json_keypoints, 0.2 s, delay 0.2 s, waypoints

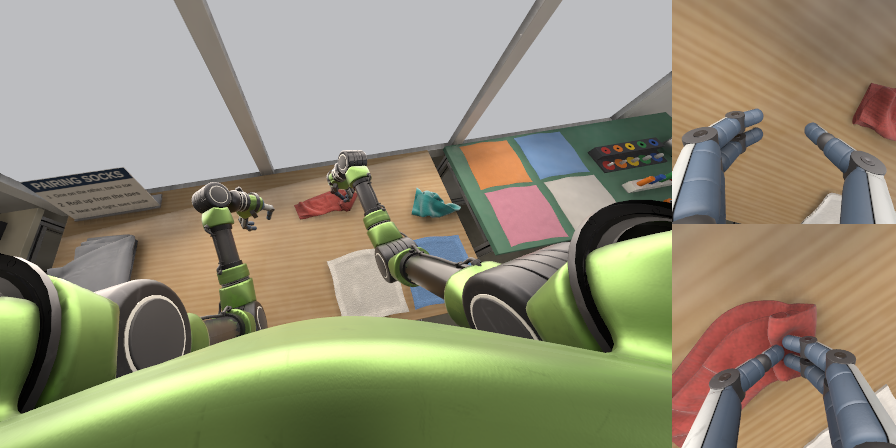R 575 -82 835, -9 -21 -97, -38 -90 23, 0, tips 0 -8 145, 12 7 146, -12 6 146. L 462 243 901, 0 1 -100, 45 -89 -1, 45, tips 0 32 145, 12 -31 146, -12 -31 146. Base. Head -5 66. Camera 94 -4 1653, 40 -4 -91, -9 -100 0
{"right": {"points": [585.3, -57.0, 951.5, 578.3, -73.0, 832.4, 570.7, -90.9, 836.9], "thumb": [0.0, -8.5, 145.1], "index": [11.5, 7.1, 146.0], "middle": [-11.5, 6.4, 146.0]}, "left": {"points": [462.2, 242.1, 1020.9, 476.9, 213.8, 900.7, 447.3, 271.9, 901.1], "thumb": [0.0, 31.7, 145.1], "index": [11.5, -30.8, 146.5], "middle": [-11.5, -30.6, 146.5]}, "base": [0.0, 0.0, 0.000], "head": [-0.087, 1.150]}

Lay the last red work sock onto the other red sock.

{"right": {"points": [586.4, -56.0, 948.2, 579.0, -74.4, 829.1, 569.3, -97.4, 836.1], "thumb": [0.0, -13.6, 146.3], "index": [11.5, 13.1, 147.0], "middle": [-11.5, 12.4, 147.0]}, "left": {"points": [461.8, 241.9, 1020.9, 476.7, 213.4, 900.7, 446.7, 272.1, 901.1], "thumb": [0.0, 31.4, 145.0], "index": [11.5, -30.6, 146.4], "middle": [-11.5, -30.7, 146.4]}}
